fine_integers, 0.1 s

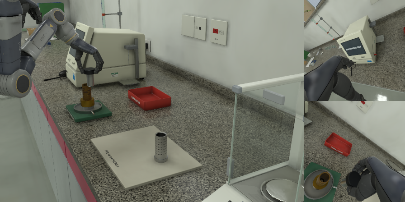R 402 -253 215, 0 1 -100, 70 -71 0, 40, tips 15 21 124, 21 76 125, 4 77 125, -12 70 122, -27 72 109. L 492 141 370, 0 0 -100, -100 0 0, 96, tips 15 12 123, 21 -106 124, 4 -106 125, -13 -107 122, -28 -104 102. Base. Camera -598 -1092 550, 82 45 -35, 48 -88 -1
40212,-25281,21509,-29037,-11837,-88,4014,1507,2114,12416,2092,7604,12544,387,7651,12550,-1235,6983,12174,-2737,7177,10907,49227,14148,37006,22200,-22222,-53,9600,1505,1198,12309,2110,-10566,12423,401,-10620,12530,-1254,-10691,12154,-2814,-10437,10222,0,0,0

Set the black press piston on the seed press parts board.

37390,-29145,19546,-29423,-10813,-86,2503,1701,4825,11616,1996,5799,12139,471,6549,12250,-1237,6955,12177,-2730,7162,10906,49183,14133,37022,22214,-22231,-31,9600,1505,1198,12309,2110,-10566,12423,401,-10620,12530,-1254,-10691,12154,-2814,-10437,10222,8,0,2
